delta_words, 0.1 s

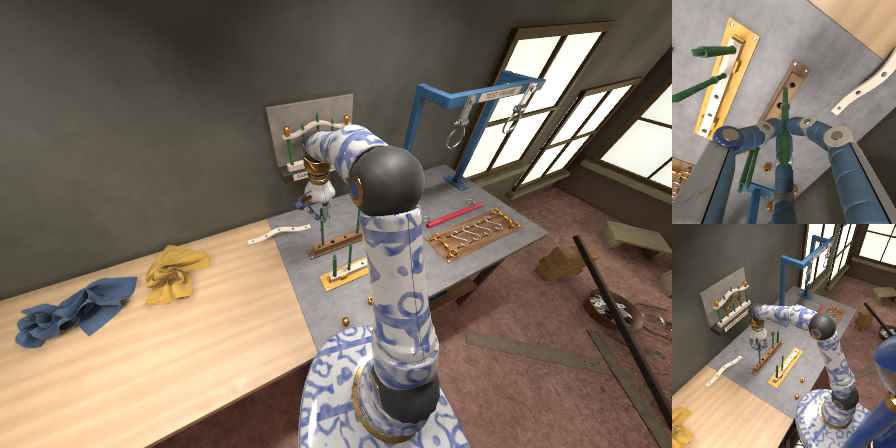R -47 523 535, 1 100 1, -44 0 90, 6, tips 0 -10 147, 10 6 147, -9 6 147. Base. Camera 728, 0 72 69, 100 0 0

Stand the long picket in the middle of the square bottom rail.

R right 44 up 9 near 21 tipaway 0 close 6t500504498i495497498m505497497
